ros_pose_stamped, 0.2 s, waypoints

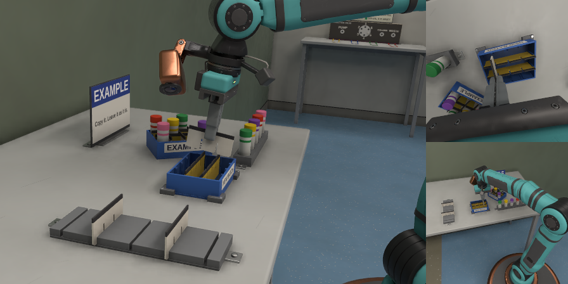R 551 100 95, 13 -2 -99, 19 98 0, 1. Camera 492 958 342, 6 -95 -29, -100 -8 6
pose: {position: {x: 0.5509, y: 0.0998, z: 0.0952}, orientation: {x: 0.094, y: 0.993, z: -0.005, w: 0.066}}
gripper: {position: 0.0010}

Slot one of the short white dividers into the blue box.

pose: {position: {x: 0.5508, y: 0.1001, z: 0.0820}, orientation: {x: 0.094, y: 0.993, z: -0.005, w: 0.066}}
gripper: {position: 0.0003}
